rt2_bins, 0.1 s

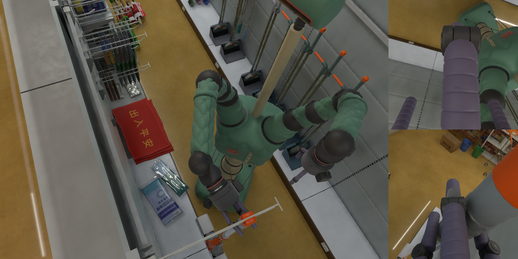R 671 51 660, 44 82 -36, 62 1 78, 44. L 431 182 663, 0 0 -100, 0 -100 0, 102. Camera 871 -97 1564, -44 -12 -89, -36 93 5

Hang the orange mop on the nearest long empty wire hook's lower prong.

0 129 128 128 127 126 129 170 128 128 128 128 128 128 0
